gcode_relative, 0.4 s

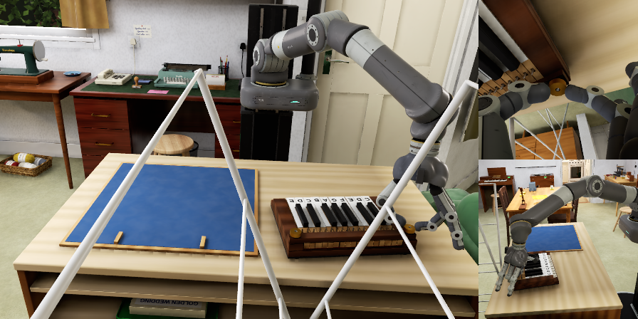R 787 315 66, 20 -3 -98, 38 92 5, 18, tips 0 -22 158, 30 98 174, 0 19 160, -30 98 175. Base. Camera 1553 -67 570, -91 -3 -42, -4 100 3

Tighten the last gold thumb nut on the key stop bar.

G91 G1 X0.8 Y0.2 Z0.1 A0.0 B-0.1 C-31.1 S3.5
M100 (index) 0.0 -0.8 1.1
M100 (ring) 0.0 -1.5 -0.2
